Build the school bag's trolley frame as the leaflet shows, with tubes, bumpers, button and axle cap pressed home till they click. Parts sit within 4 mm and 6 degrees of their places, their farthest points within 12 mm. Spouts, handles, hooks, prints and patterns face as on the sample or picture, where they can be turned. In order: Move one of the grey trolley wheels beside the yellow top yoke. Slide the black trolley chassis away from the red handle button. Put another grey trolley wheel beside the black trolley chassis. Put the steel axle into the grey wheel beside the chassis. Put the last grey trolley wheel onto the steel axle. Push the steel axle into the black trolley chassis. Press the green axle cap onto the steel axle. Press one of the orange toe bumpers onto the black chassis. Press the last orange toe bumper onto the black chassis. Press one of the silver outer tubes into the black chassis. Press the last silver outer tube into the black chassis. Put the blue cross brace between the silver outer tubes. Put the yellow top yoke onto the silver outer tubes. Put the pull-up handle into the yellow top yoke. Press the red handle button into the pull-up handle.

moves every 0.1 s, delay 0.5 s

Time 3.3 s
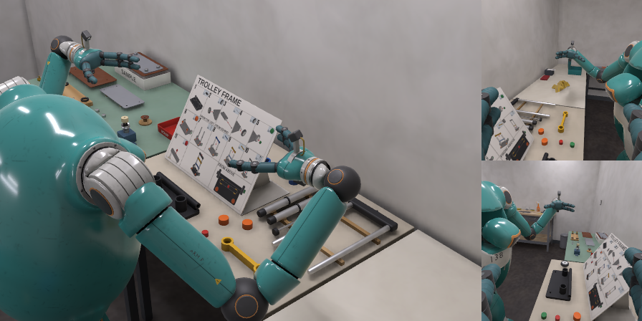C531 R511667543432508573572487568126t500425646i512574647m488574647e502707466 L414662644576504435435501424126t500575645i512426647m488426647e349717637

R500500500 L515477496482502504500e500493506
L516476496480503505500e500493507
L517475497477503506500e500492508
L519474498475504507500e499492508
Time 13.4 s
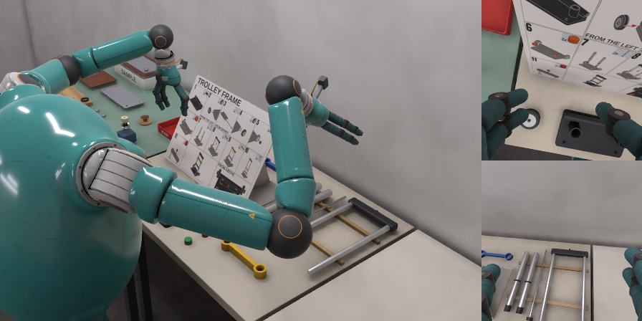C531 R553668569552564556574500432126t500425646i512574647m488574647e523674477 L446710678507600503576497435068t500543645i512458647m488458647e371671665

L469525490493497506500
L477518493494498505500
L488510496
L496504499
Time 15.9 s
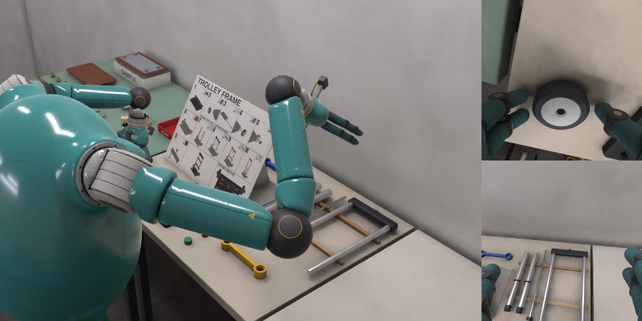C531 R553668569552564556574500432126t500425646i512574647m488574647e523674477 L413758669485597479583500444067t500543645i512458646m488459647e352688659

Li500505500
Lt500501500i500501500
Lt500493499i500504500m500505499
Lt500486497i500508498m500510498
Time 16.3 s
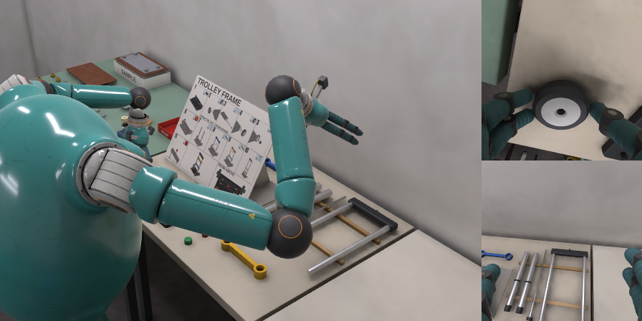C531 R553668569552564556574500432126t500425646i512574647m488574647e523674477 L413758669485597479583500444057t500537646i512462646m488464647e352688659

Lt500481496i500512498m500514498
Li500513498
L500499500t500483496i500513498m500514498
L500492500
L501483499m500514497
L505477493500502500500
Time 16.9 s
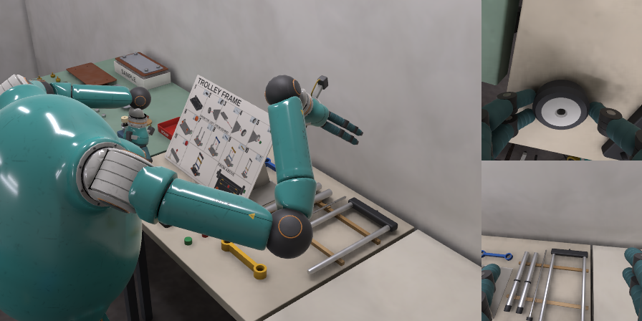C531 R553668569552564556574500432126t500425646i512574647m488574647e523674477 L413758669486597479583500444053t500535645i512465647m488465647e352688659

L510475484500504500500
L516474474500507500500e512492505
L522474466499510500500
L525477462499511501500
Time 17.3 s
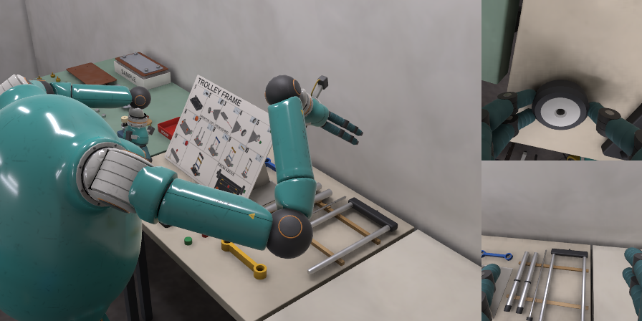C531 R553668569552564556574500432126t500425646i512574647m488574647e523674477 L413756669486597479583500444052t500534645i512466646m488465647e352687659

L526480461500511501500e530498503
L527485459500510500500e533495503
L528489457499509500500e536493501
L528495456499508500500e539496499
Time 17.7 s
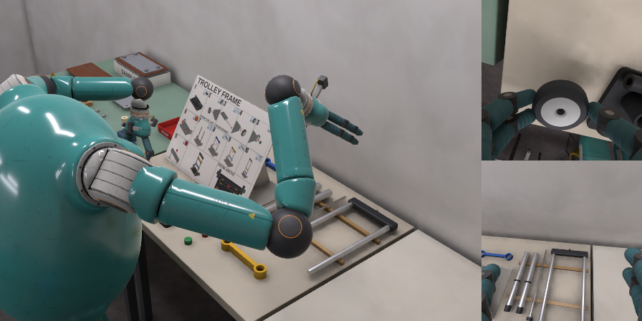C531 R553668569552564556573500432126t500425646i512574647m488574647e523674477 L418746662485597480579500439052t500535645i512466646m488465647e354684660

L528497458499507500500e540502494
L528500457499507500500e541507490
L529499457500507499500e543498490
L528501457500507500500e543497487
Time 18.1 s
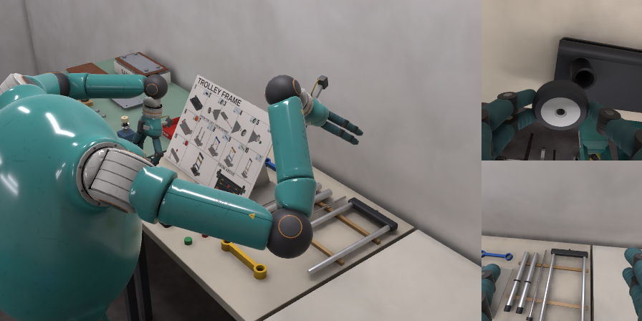C531 R553668569552564556573500432126t500425646i512574647m488574647e523674477 L429737645481597483568501427052t500535645i512466646m488465647e366682662

L528501457500506500500
L528503457500506500500
L527506457499507500500
L527507458499506499500
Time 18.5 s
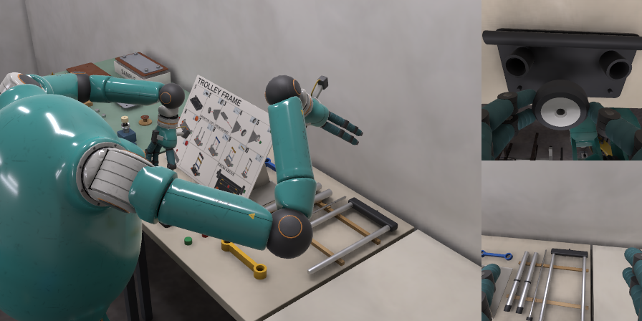C531 R553668569552564556573500432126t500425646i512574647m488574647e523674477 L442735626479596485559500419052t500535645i512466646m488465647e384683660

L526509457500506499500
L526511457500506499500
L526512457500506499500
L525512457500506500500
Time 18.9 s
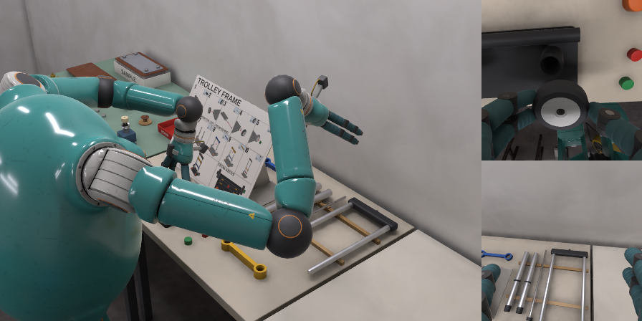C531 R553668569552564556573500432126t500425646i512574647m488574647e523674477 L455736607477596487551501414052t500535645i512466646m488465647e404683652

L526512457500506500500
L526511458500506499500
L524511460500506499500
L520509466500505499500
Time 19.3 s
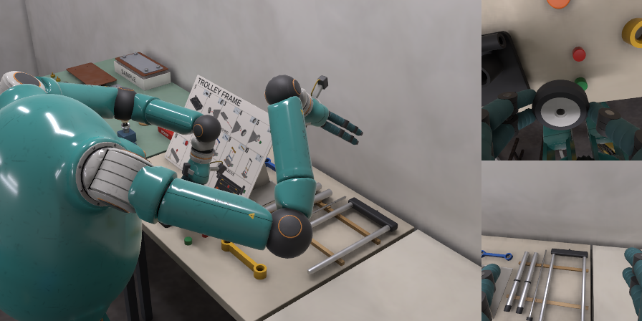C531 R553668569552564556573500432126t500425646i512574647m488574647e523674477 L467741589476597489542500409052t500535645i512466646m488465647e420686638

L515507474500503499500e513495471
L508504486
hold
hold
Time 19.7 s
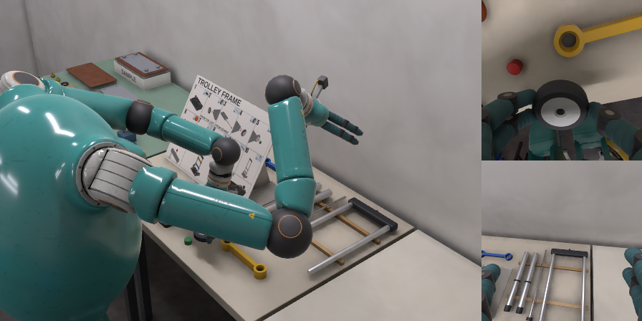C531 R553668569552564556573500432126t500425646i512574647m488574647e523674477 L479746570475596492533501406052t500535645i512466646m488465647e433687619

hold
L501510500
L501519500
L500518500
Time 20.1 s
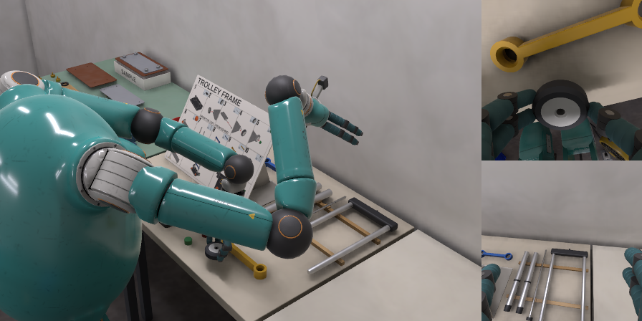C531 R553668569552565556573500432126t500425646i512574647m488574647e523674477 L485749559475597493528501404052t500535645i512466646m488465647e440686606

L500514500
L500511500
L500508500
hold
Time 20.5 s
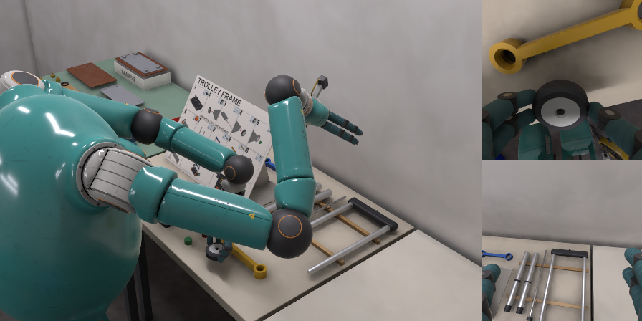C531 R553668569552564556574500432126t500425646i512574647m488574647e523674477 L486751559475597493528500404052t500535645i512466646m488465647e439686606

hold
hold
hold
Lt500487497i500510498m500510498
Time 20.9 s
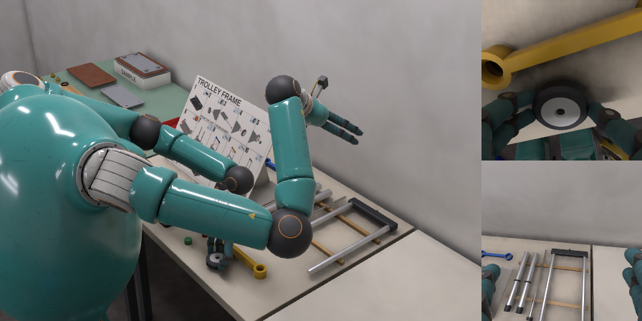C531 R553668569552564556573500432126t500425646i512574647m488574647e523674477 L486758559475597493528500404052t500535645i512466646m488465647e439689603

Lt500496500i500503500m500504500
Lt500501500i500499500m500499500
L500502500t500502500i500498500m500498500
Lt500503500i500496500m500497500
Lt500504500i500495501m500496500
Lt500510500i500488501m500491500
Lt500508500i500486501
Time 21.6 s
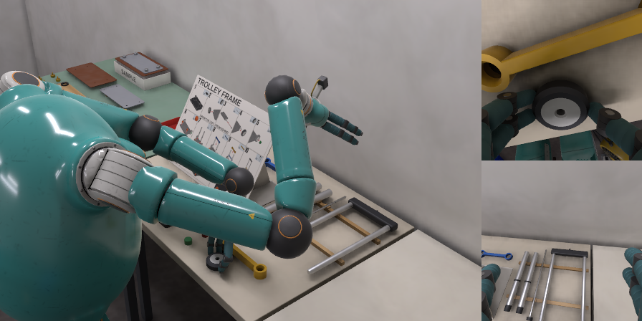C531 R553668569552564556574500432126t500425646i512574647m488574647e523674477 L486758559475597494528501404053t500535645i512466646m488465647e439689603

R500500500 Li500485501
Li500486500m500498500
Li500488500
Li500490500
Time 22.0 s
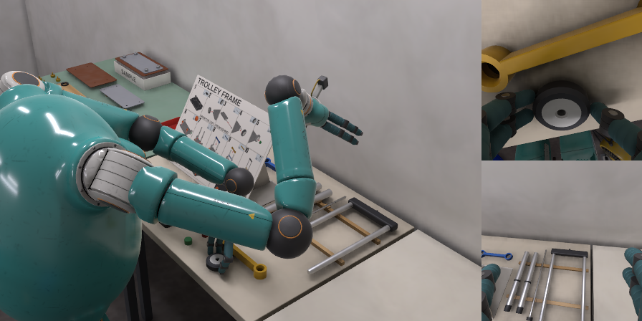C531 R553668569552564556574500432126t500425646i512574647m488574647e523674477 L486758559475597493528501404059t500539645i512465646m488462647e439690603

L499501501
L499492501
L500483501i500498500
L500477501i500505500
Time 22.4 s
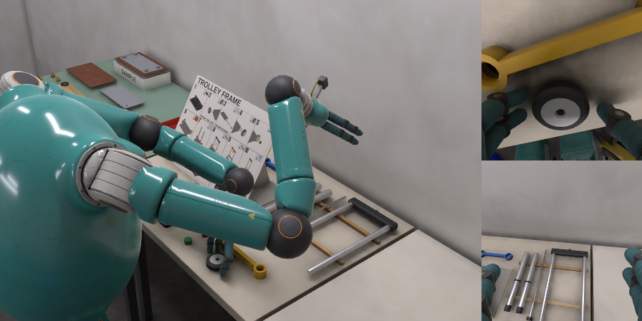C531 R553668569552564556574500432126t500425646i512574647m488574647e523674477 L486758558476597493528501404074t500546645i512454646m488455647e439689603

L500476501i500507500
L500477500i500507500
L500480499
L500488500
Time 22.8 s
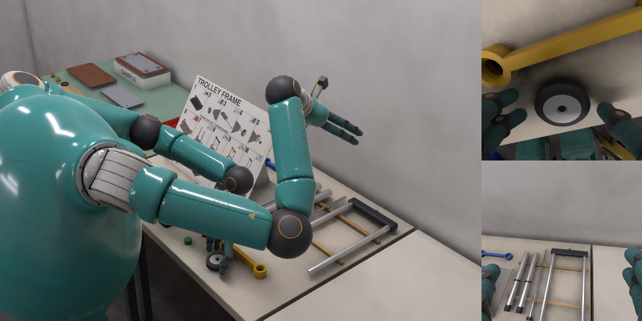C531 R553668569552564556574500432126t500425646i512574647m488574647e523674477 L486756559475597493528501404078t500546645i512447646m488455647e439689604

hold
hold
L500500500
L499500501500501500500t500498500i500505500m500504500
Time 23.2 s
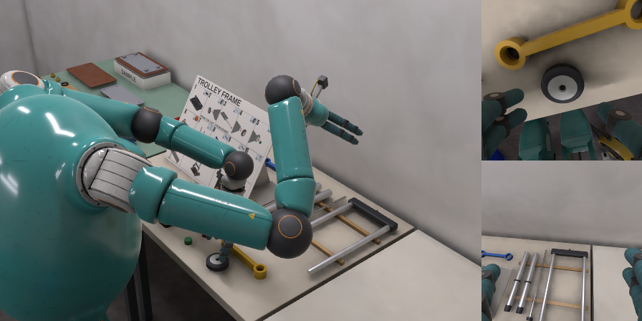C531 R553668569552564556574500432126t500425646i512574647m488574647e523674477 L486746559476597493528500404075t500546645i512453646m488455647e440685607

L495498510499505499500t500490500i500512500m500512500e497497513
L491497521499509498500i500512500
L488495530499513497500t500488500i500512500m500512500
L485495535499516497500t500488500i500511500m500510500
L484494538499517496500t500495500i500505500m500505500
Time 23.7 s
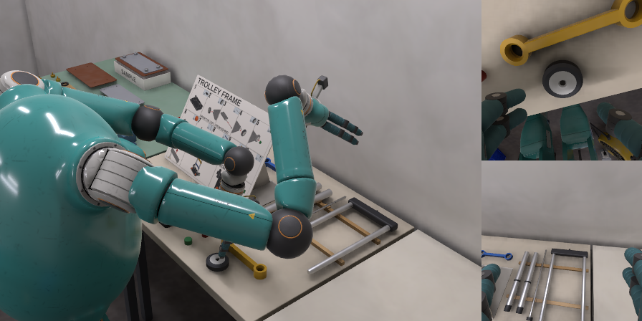C531 R553668569552564556574500432126t500425646i512574647m488574647e523674477 L486744559475597493528500404074t500546645i512454646m488455647e440684607

L483494538499517496500t500495500i500505500m500505500
L483493538499517497500t500496499m500504499
L483493538499517497500t500485496i500511498m500511497
L483493539499517497500t500495499i500504499m500504499e475489534
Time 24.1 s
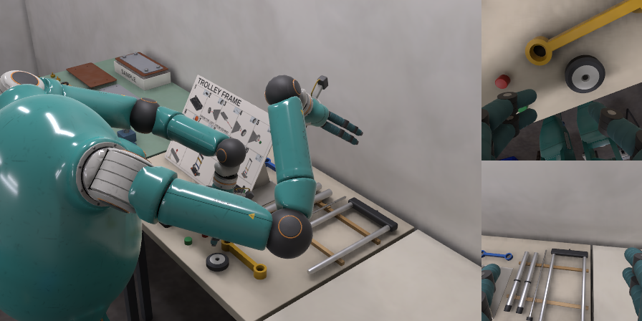C531 R553668569552564556574500432126t500425646i512574647m488574647e523674477 L481742569478597495513498401051t500535646i512467646m488467647e437683616

L483492538499516497500t500502501i500499501m500499501
L483492538499516496500i500496501
L483493538499517496500m500496501
L484494538499517497500
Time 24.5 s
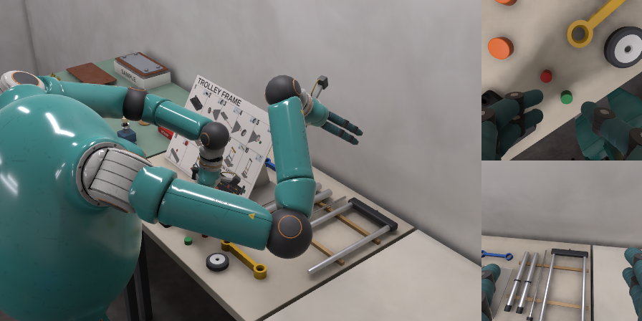C531 R553668569552564556574500432126t500425646i512574647m488574647e523674477 L474739586483599499486496401037t500528645i512473646m488474646e428682632

L484495538499517497500i500499500
L484496538500517496500
L485496537500517496500
L486497536499516497500
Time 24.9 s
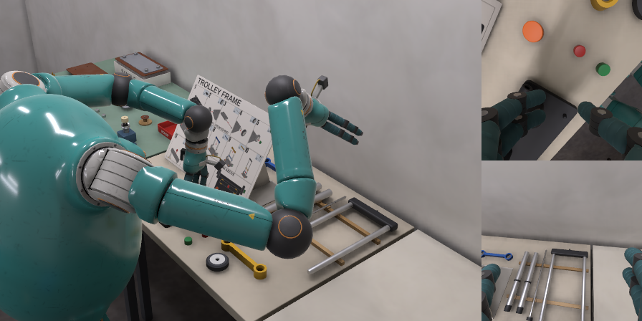C531 R553668569552564556574500432126t500425646i512574647m488574647e523674477 L466736603489599501462496408034t500527645i512475647m488475647e415678647

L487497536499516497500
L488498530499513497500
L491499523500510498500
L496500512500506499500
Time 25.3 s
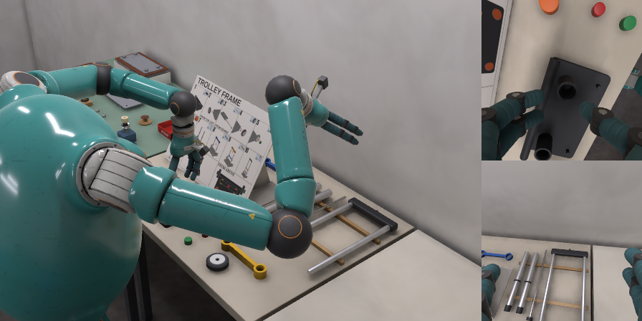C531 R553668569552564556574500432126t500425646i512574647m488574647e523674477 L459733619495600502439498421037t500527646i512474647m488474647e400674657

L499500504
hold
hold
L499512500
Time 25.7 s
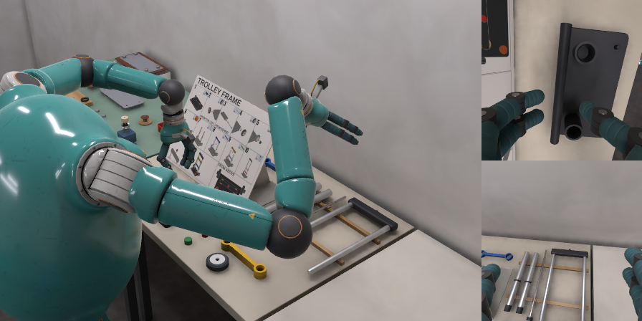C531 R553668569552564556574500432126t500425646i512574647m488574647e523674477 L453732634500600500423500436037t500527646i512474647m488473647e386670663

L499525500e500509498
L499533501
L499534502
L498529501
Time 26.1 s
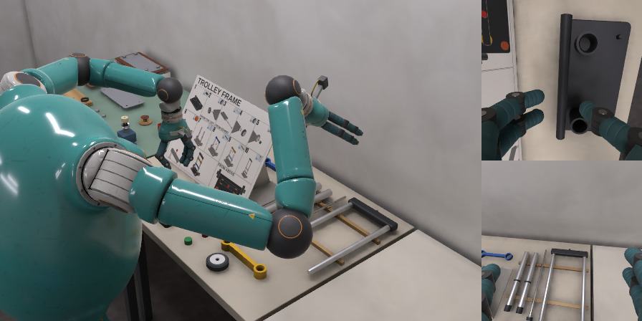C531 R553668569552564556574500432126t500425646i512574647m488574647e523674477 L452732636500600500421500439037t500527646i512474647m488473647e383670664

L499522500
L500517500
L500514499
L500508500
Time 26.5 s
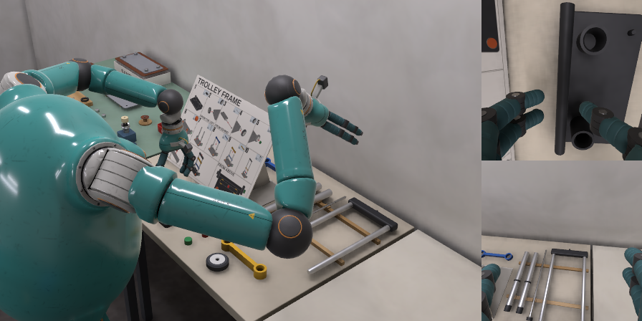C531 R553668569552564556574500432126t500425646i512574647m488574647e523674477 L452743636500600500421500439037t500527646i512474647m488473647e383673663

L500502500
hold
hold
L500500500t500496500i500504500m500504500
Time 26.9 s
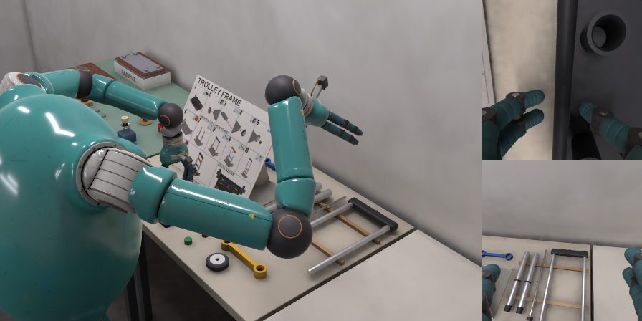C531 R553668569552564556574500432126t500425646i512574647m488574647e523674477 L451753636500600500421500439037t500527646i512474647m488473647e383679661

Lt500495500i500505500m500505500
Lt500495500m500505500
Lt500495500i500505500m500505500
Lt500495500i500505500m500505500
Lt500495500i500505500m500505500
Lt500495500i500505500m500505500
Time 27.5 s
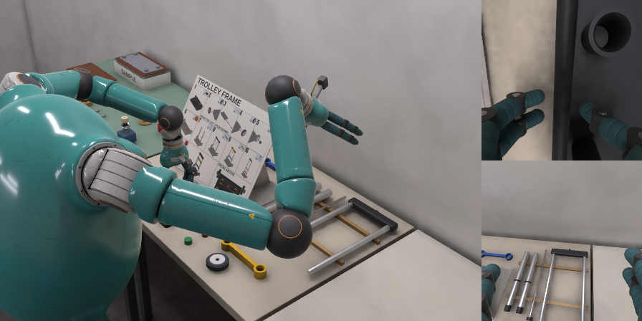C531 R553668569552564556574500432126t500425646i512574647m488574647e523674477 L451754636500600500421500439034t500526646i512475647m488475647e383680661

Lt500495500i500505500m500505500
Lt500495500i500505500m500505500
Lt500500499i500501500m500502500
Lt500485493i500511495m500511495
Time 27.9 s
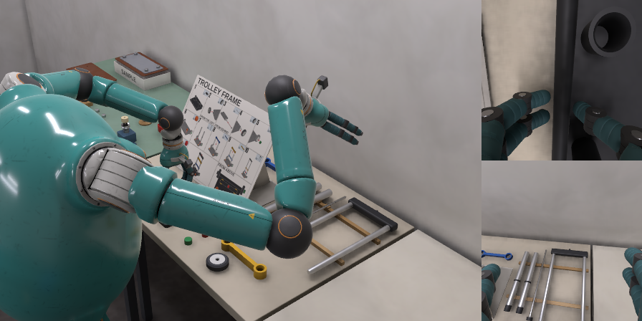C531 R553668569552564556574500432126t500425646i512574647m488574647e523674477 L451754636500600500421500439022t500520645i512481647m488481647e383680661

Lt500472484i500522489m500522489
Lt500462475i500530484m500530484
Lt500464476m500528485
Lt500465477i500528486
hold
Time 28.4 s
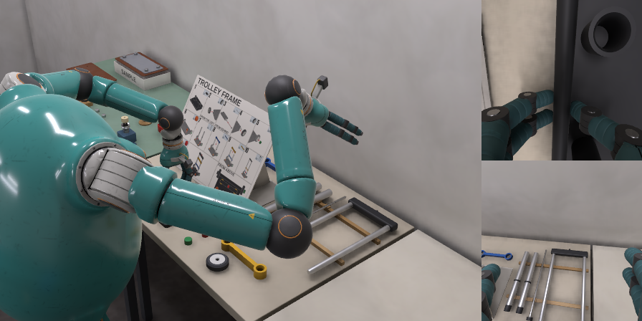C531 R553668569552564556574500432126t500425646i512574647m488574647e523674477 L451754636500600500421500439015t500516646i512485647m488485647e383680661

hold
L500498499
hold
hold
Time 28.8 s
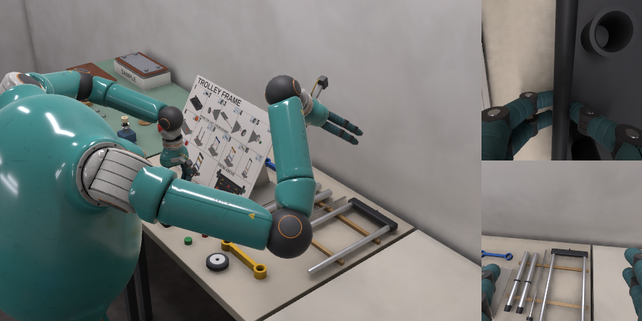C531 R553668569552564556574500432126t500425646i512574647m488574647e523674477 L451754636500600500421500439009t500513644i512487645m488487645e383680661

hold
L500491500
L500483500
L500479500
L499478500
L496477505500499500500
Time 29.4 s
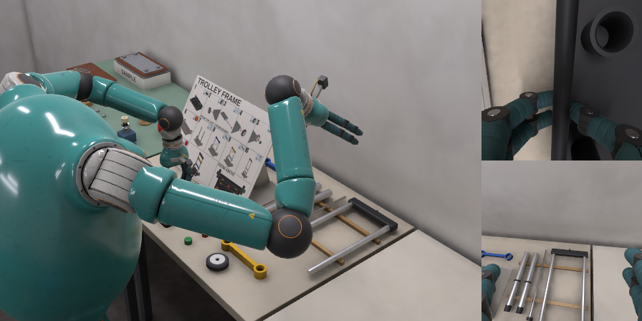C531 R553668569552564556574500432126t500425646i512574647m488574647e523674477 L451754636500600501421501439009t500513644i512487645m488487645e383680661

L490479511499497501500
L481484521499495501500
L474488530500494500500
L474492529500494500500e469484506
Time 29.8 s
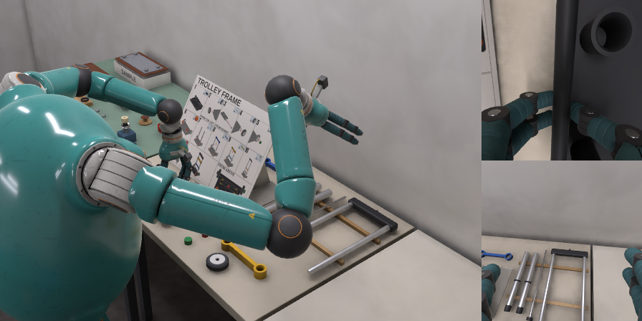C531 R553668569552564556574500432126t500425646i512574647m488574647e523674477 L451747636501600501421501439009t500513644i512487645m488487645e382677662

L480493522499495501500e478486503
L489496512
hold
L500500500
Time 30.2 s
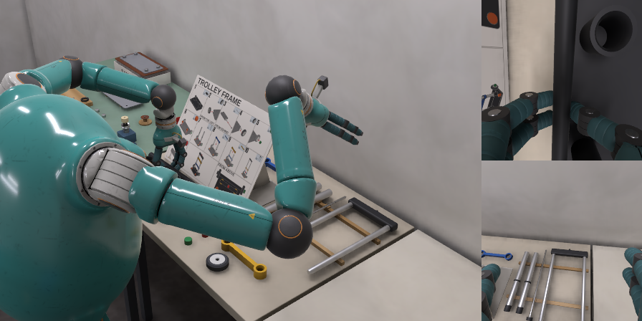C531 R553668569552564556574500432126t500425646i512574647m488574647e523674477 L445739643501600501425501434008t500513644i512487645m488488645e376672664

hold
L500500500
L500509500498500500500
L499519501497500500500
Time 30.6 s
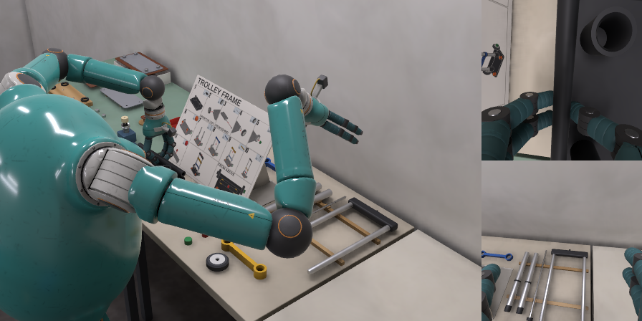C531 R553668569552564556574500432126t500425646i512574647m488574647e523674477 L438737651501600500429501430008t500513644i512487645m488488645e366667665

L499524502496500500500
L499523502496500499500
L499520501497500499500
L500516500498500499500
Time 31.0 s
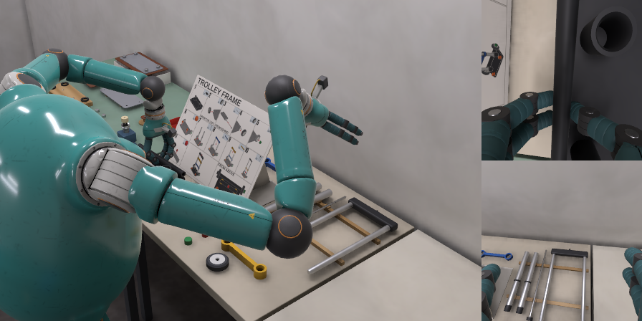C531 R553668569552564556574500432126t500425646i512574647m488574647e523674477 L438738651500600500428500430008t500513644i512487645m488488645e366667665

L500511500
L500507500
L500505500
L500505500
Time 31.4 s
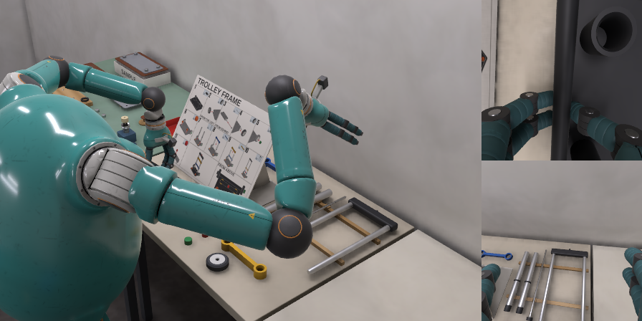C531 R553668569552564556574500432126t500425646i512574647m488574647e523674477 L437749651502600495428497430008t500513644i512487645m488488645e365672665

L500503500
hold
hold
hold
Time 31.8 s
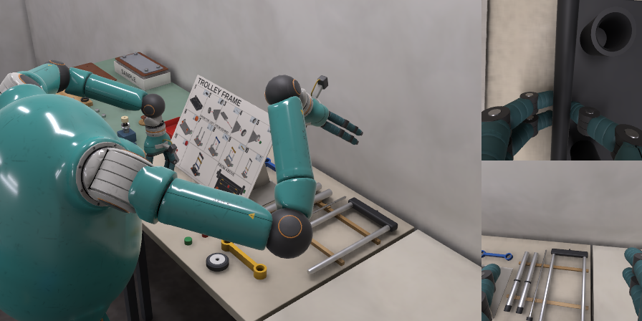C531 R553668569552564556574500432126t500425646i512574647m488574647e523674477 L438754651503600494428497430008t500513644i512487645m488488645e365675664

hold
L499499499
L499500499
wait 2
L500501500t500482491i500515494m500514495
Lt500501500i500501500m500501500
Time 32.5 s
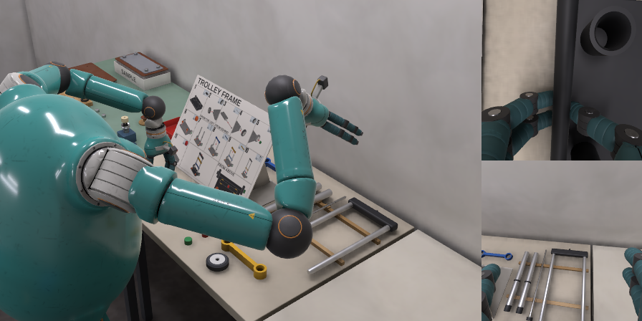C531 R553668569552564556574500432126t500425646i512574647m488574647e523674477 L438755652502600494428497430008t500513644i512487645m488488645e365676664

Lt500502500i500499500m500499500
Lt500502500i500497500m500497500
Lt500502500i500496500m500496500
Lt500508500i500491500m500491500
Lt500511501i500490501m500490501
Li500491501m500491501
hold
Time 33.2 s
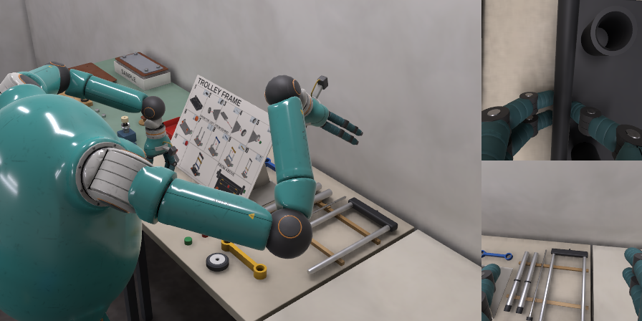C531 R553668569552564556574500432126t500425646i512574647m488574647e523674477 L437755651502600494428497430011t500515644i512486646m488487646e365676664

hold
hold
Lt500501500m500499500
L500495500
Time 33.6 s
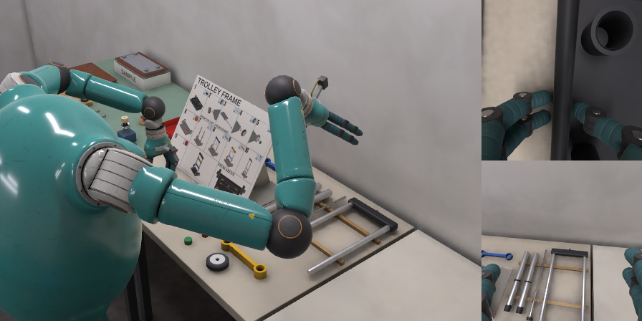C531 R553668569552564556574500432126t500425646i512574647m488574647e523674477 L437755651502600493428497430025t500522645i512479646m488480646e365676664

L500485500
L500478501
L500477501
L500477500
L500478500
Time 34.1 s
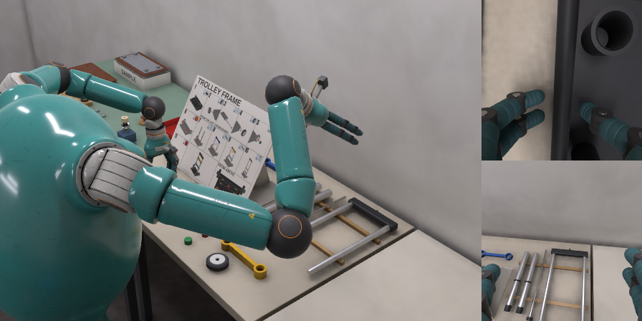C531 R553668569552564556574500432126t500425646i512574647m488574647e523674477 L437755651502600493428497430035t500527645i512474647m488474646e365676664

L499483500
L500492500
hold
hold
